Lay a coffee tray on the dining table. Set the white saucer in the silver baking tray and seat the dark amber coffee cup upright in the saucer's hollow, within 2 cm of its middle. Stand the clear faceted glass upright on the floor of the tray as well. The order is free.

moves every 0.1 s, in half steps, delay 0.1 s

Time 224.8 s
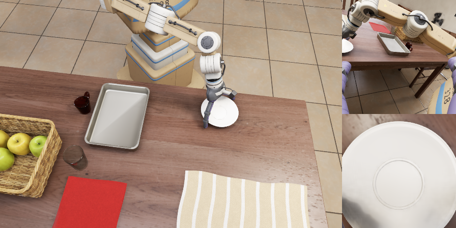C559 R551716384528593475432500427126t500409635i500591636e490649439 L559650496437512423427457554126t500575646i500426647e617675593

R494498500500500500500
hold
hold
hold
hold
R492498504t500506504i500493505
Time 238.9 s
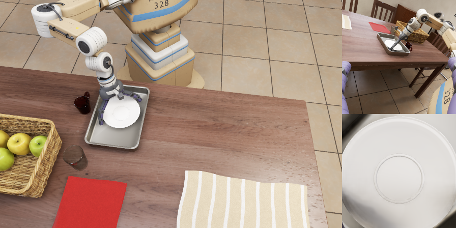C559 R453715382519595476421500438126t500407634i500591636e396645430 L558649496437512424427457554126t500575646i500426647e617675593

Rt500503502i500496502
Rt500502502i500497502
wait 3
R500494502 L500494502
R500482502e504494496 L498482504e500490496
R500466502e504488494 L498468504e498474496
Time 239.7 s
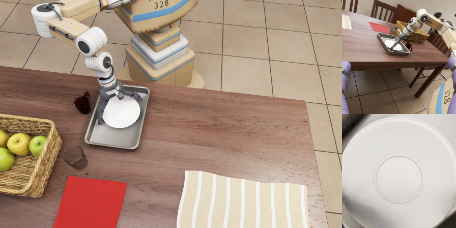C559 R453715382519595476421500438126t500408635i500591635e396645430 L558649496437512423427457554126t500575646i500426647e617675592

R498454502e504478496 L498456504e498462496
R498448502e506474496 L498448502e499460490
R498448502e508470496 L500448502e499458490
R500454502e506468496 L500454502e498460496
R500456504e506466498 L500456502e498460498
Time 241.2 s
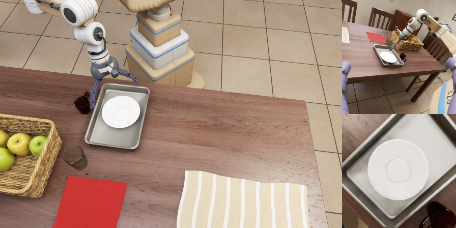C559 R452685381519595476421500438126t500408635i500591635e397621429 L558619496437512424427457554126t500575646i500426647e615646592

hold
R496496504t500501501i500499501
R480500507498500500500t500512508i500488508
R459506510496500498500t500512509i500488509
R435512516492498494500t500512508i500488508
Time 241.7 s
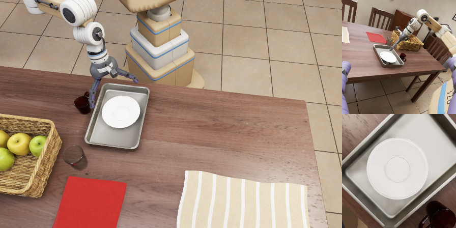C559 R451685382519595475421500438126t500411637i500588638e396622430 L558619496437512424427457554126t500575646i500426647e615646592

R419516519492498492500t500511505i500487505
R413518519492498492500t500510503i500485503
R421516516492498494500t500507501 L500498502
R445512513t500504500i500487500
R472504508498500498500t500504500i500488500e479502525
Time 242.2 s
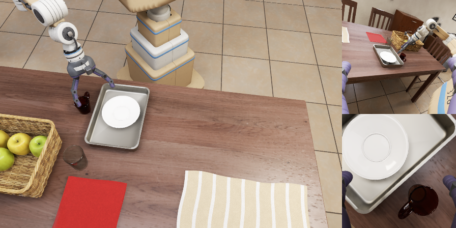C559 R432690385525592469422500437123t500429646i500568647e377631446 L558619496437512424427457554126t500575646i500426647e615646592

R482502505498500498500t500509500i500488500e487486519 Le500500498
R482504507498502498500t500510500i500488500e485472521 Le500498498
R482500507498500498500t500509499i500495500e489460519 Le500500502
R484498505t500508500i500495500e493454516
R484500505t500507500e495456514
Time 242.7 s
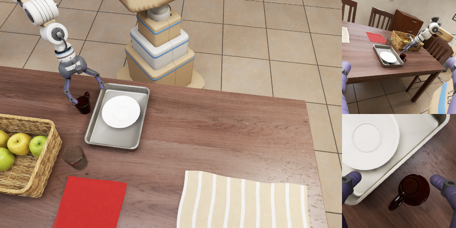C559 R424692387527590467422500437091t500442646i500550647e373626453 L558619496437512424427457554126t500575646i500426647e615646592

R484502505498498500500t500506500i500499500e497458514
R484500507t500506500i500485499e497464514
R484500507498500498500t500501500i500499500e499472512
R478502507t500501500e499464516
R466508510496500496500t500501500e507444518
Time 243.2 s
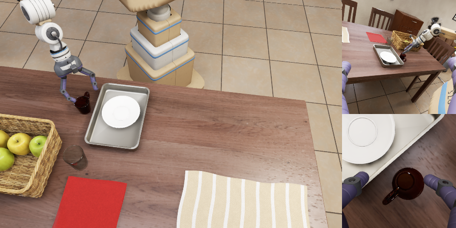C559 R420693387527590466423499437074t500451646i500541646e372615456 L558619496437512424427457554126t500575646i500426647e615646592

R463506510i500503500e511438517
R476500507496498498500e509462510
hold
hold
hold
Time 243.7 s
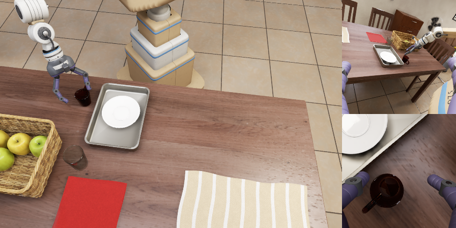C559 R414694389529588464423499436078t500452646i500547647e374605460 L558619496437512423427457553126t500575646i500426647e615646592

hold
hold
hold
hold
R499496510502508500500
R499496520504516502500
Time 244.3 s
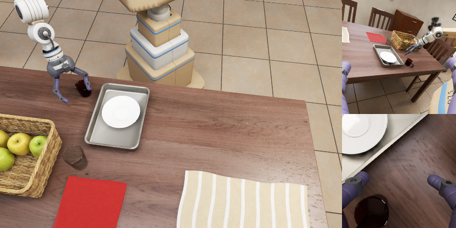C559 R414694389530588464423499436078t500452646i500547647e374605460 L558619496437512424427457554126t500575646i500426647e615646592

R500496530506524504500
R498498538508528504500
R498498540508530504500
R498498540508530504500
R498498540508532504500
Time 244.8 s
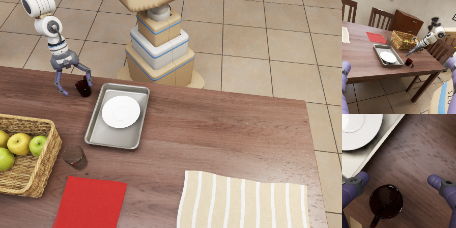C559 R413695395521591464412501452078t500452646i500547647e374602462 L558619496437512424427457554126t500575646i500426647e615646592

R500498538508532502500
R500498538510530501500
R498498538510530503500
R498498532508524504500
R497498524504518502500
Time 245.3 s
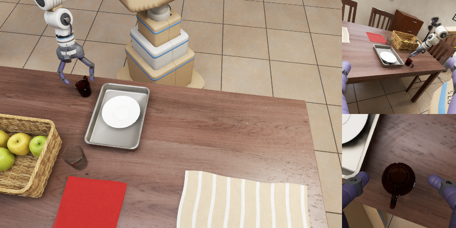C559 R413695407507594467402501482078t500452646i500547647e375599462 L558619496437512424427457554126t500575646i500426647e615646592

R499496514502510502500
hold
hold
hold
hold
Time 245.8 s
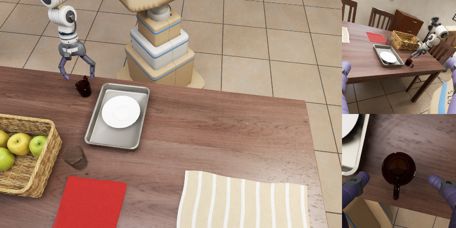C559 R412695410503595469400500491078t500452646i500547647e376598462 L558619496437512424427457554126t500575646i500426647e615646592

R502526496t500504500i500496500
R502552492500500498500t500508500i500488500
R501556490t500503500i500497500
R502544492t500510499i500486498
R500530498500500500500t500499500i500503500
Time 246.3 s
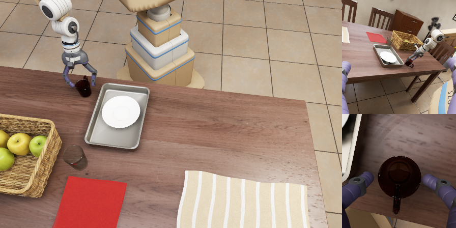C559 R413705408503595469400501491066t500458646i500540647e376604457 L558619496437512424427457553126t500575646i500426647e615646592

R500516502t500497500i500505500
R500506504
hold
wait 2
Rt500506500i500494500
Rt500512500i500488500
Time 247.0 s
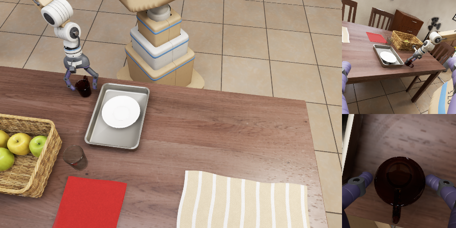C559 R413709407503595469400501491070t500456646i500543646e376607454 L558619496437512424427457553126t500575646i500426647e615646592

Rt500512500i500488500
R500496502t500504499i500493499
Rt500514496i500478494
Rt500526491i500463486
Rt500533488i500456480
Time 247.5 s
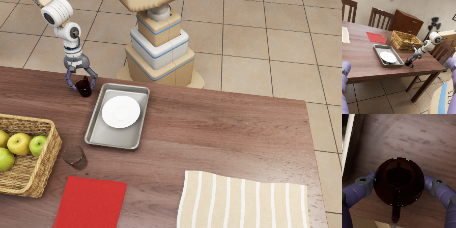C559 R413709407503595469400501491048t500467645i500532646e376607454 L558619496437512424427457553126t500575646i500426647e615646592

Rt500531489i500458482
hold
Rt500528491i500460484
Rt500526491i500462485
R500494502t500525492i500463487
R500476502i500464487
R504456500
R523436487t500524493i500464487
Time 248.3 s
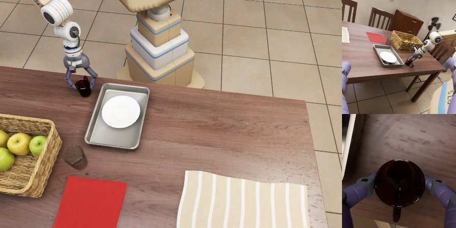C559 R413707407503595469400501491046t500469645i500532646e376606455 L558619496437512424427457553126t500575646i500426647e615646592

R542428472500498500500
R552450467
R556474465500496502500
R556486465t500523493i500465488e527560438
R552490467500498500500i500466488e533530448
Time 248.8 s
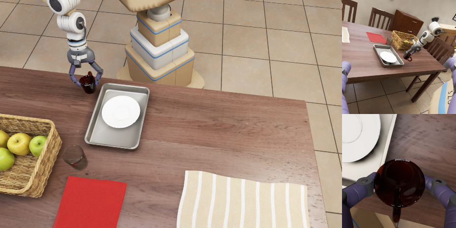C559 R424694400503595470401500489046t500469645i500532646e379609449 L558619496437512423427457553126t500575646i500426647e615646592

R546494469498498498500e544480462
R546496471498496498500e554446469
R552494471e564448466
R568494458498496500500
R579496449498494500500
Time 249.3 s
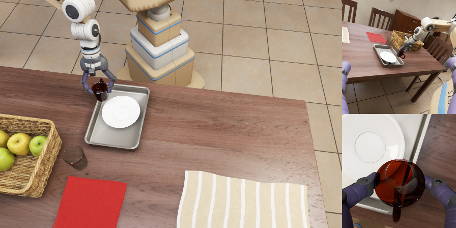C559 R437694391504595470401500487046t500469645i500532646e392605437 L558619496437512423427457553126t500575646i500426647e615646592

R572496458
R554494469498496498500
R527494484
hold
hold
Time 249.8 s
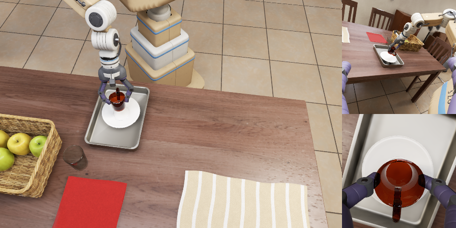C559 R453694381504595470401499484046t500469645i500532646e411599430 L558619496437512423427457553126t500575646i500426647e615646592

hold
hold
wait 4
R498518502
R498540502502500498500
R498546502
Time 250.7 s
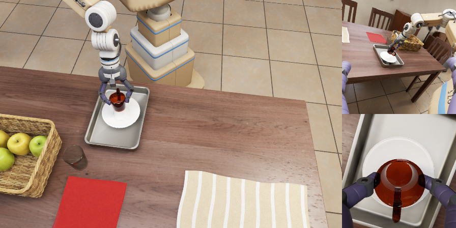C559 R453695381505595469401500484046t500469645i500532646e411600429 L558619496437512424427457554126t500575646i500426647e615646592

R498540502
R498530504
R500520504
R500510502
R500504502
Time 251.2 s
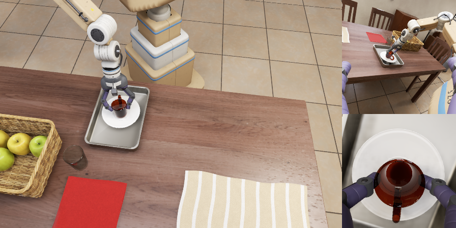C559 R453706381505595470401501484046t500469645i500532646e413605426 L558619496437512424427457553126t500575646i500426647e615646592

hold
hold
Rt500517495i500474492
Rt500506499i500491499
Rt500499500i500501500
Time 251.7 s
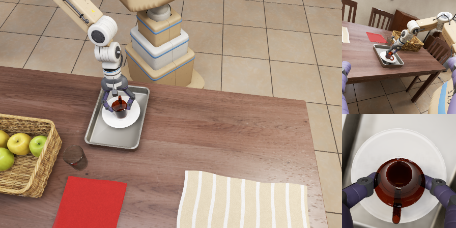C559 R453706381506595470401501484046t500469645i500532646e413605426 L558619496437512424427457554126t500575646i500426647e615646592

Rt500497500i500503500
Rt500495500i500504500
R498498502t500489500i500510500
hold
Rt500494500i500506500
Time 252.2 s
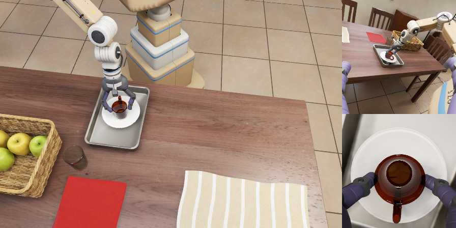C559 R453707381506595470401501484059t500462646i500538646e413605426 L558619496437512424427457554126t500575646i500426647e615646592

Ri500502500
hold
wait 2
R500472502t500492500i500508500
R500442502
R498414502
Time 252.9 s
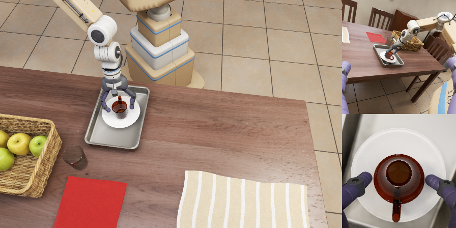C559 R453705381506595470401501484074t500454646i500545646e412604427 L558619496437512424427457554126t500575646i500426647e615646592

R498398502e489458525
R496390496e493456526
R491390486500502502500e501456526
R480410471496510502500
R471432456492518502500
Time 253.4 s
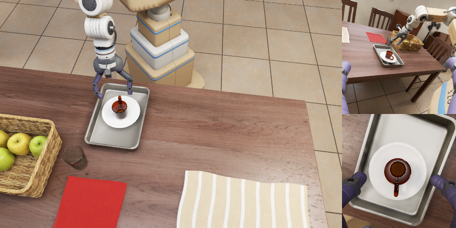C559 R452681380506595470401501484086t500448646i500551646e408593434 L558619496437512424427457554126t500575646i500426647e615646592

R465460444490526503500
R460478434488532503500
R456490426486534505500
R449496417484536505500
R449498415484536503500
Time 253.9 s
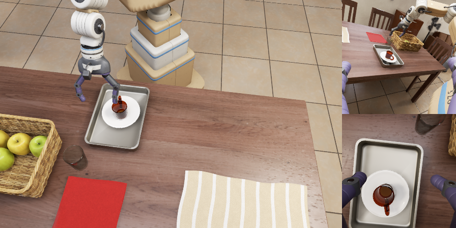C559 R442669363495592461400498509086t500448646i500551646e415590433 L558619496437512423427457553126t500575646i500426647e615646592

R447498415484536503500
R447498415484534505500
R447498417484534505500
R458498430486530503500
R469498448488522503500
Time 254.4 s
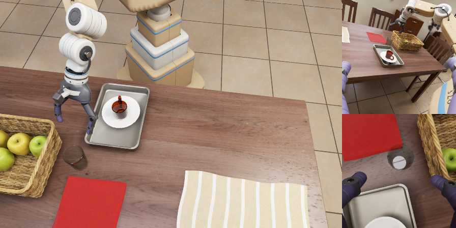C559 R428668339478586455409498541086t500448646i500551646e430600425 L558619496437512423427457553126t500575646i500426647e615646592

R485496475492510502500
R496496494
hold
hold
hold
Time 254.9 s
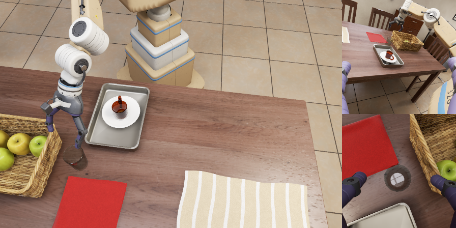C559 R423668332473584453414500550086t500448646i500551646e438609422 L558619496437512423427457553126t500575646i500426647e615646592

hold
R498498506
hold
hold
hold
R500502504 L500502502
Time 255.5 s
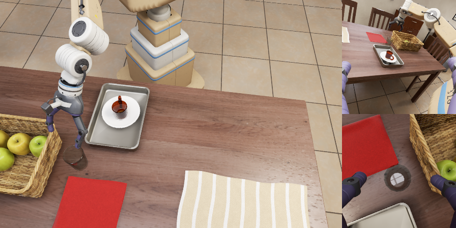C559 R423668332472584453413500550086t500448646i500551646e438608422 L558619496437512424427457554126t500575646i500426647e615646592

R500516504e502504504 L500516502e502522494
R498534504e502514504 L500532502e502540492
R498546506e502530500 L500544502e502548496
R500550504e502538498 L500552502e500550502
R498546504e504540498 L500550504e500550500
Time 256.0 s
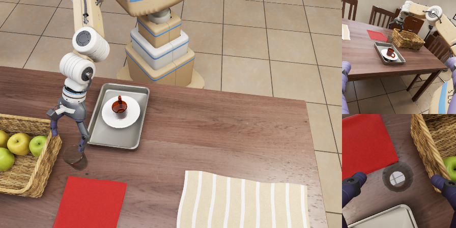C559 R424677332472584453414500550086t500448646i500551646e438611422 L558628496437512424427457553126t500575646i500426647e615653592

R498540504e504540498 L498542504500500500500e502546496
R500534504e504538498 L498536504e504544492
R498524504e504534500 L498526504e507538488
Le505520490
hold
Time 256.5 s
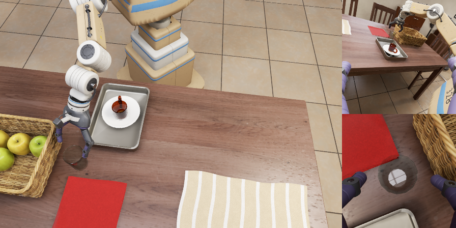C559 R423688332472584453414500550086t500448646i500551646e437620422 L558638496437512423427457553126t500575646i500426647e616665591

hold
hold
hold
R498528496t500504500i500499500
R495556488t500509500i500491500
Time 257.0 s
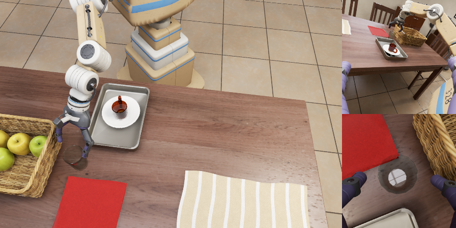C559 R423688332472584453413500550086t500448646i500551646e437620422 L558638496437512424427457553126t500575646i500426647e616665591

R493560488t500504500i500496500
R496552492t500507500i500489500
R498534498t500498500i500501500
R498518502
hold
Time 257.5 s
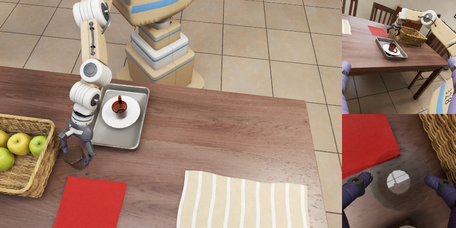C559 R422701329472584453414500550070t500456646i500542646e438631419 L558638496437512424427457553126t500575646i500426647e616665591

hold
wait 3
R500496502
hold
hold
R500496504
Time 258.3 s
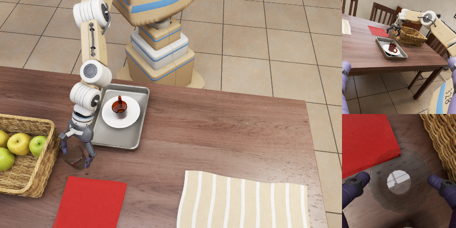C559 R422702329472584453414500550077t500453646i500546646e438631419 L558638496437512424427457553126t500575646i500426647e616665591

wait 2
Rt500512500i500488500
hold
Rt500512500i500488500
Rt500502500i500495500
Rt500515497i500476494
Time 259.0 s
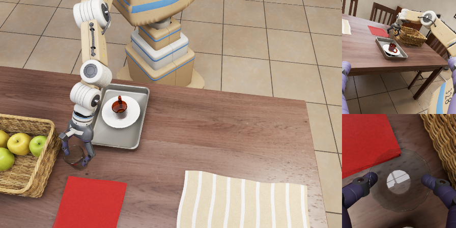C559 R423702329472584453414500550058t500463646i500537646e438631419 L558638496437512424427457553126t500575646i500426647e616665591

Rt500528491i500457484
Rt500535487i500451478
Rt500533488i500454480
Rt500534488i500453480
Rt500532490i500455482
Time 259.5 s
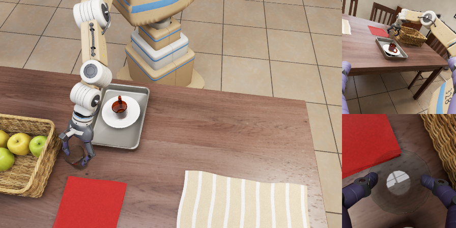C559 R423702329472584453413500550053t500465645i500535646e438631419 L558638496437512424427457553126t500575646i500426647e616665591

Rt500531490i500456483
Rt500530491i500457484
Rt500529491i500458484
R500486504i500459485
R500468504t500528492
R505448514
R514432533
R525436555500494500500e474420534
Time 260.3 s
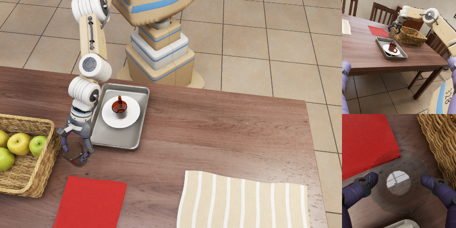C559 R423695330473584453413500550053t500465645i500535646e438627420 L558638496437512424427457553126t500575646i500426647e616665591

R534458574500482500500e442426535
R541476586502476500500e424446536
R545490588502476500500e432466532
R542496578502480500500e451476527
R531496560502486500500
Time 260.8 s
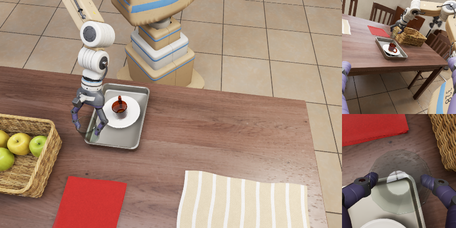C559 R434687350481583448406500534053t500465645i500535646e422609430 L558638496437512424427457553126t500575646i500426647e616665591

R518498539
R507498518502498498500
hold
hold
R500496502500500500500
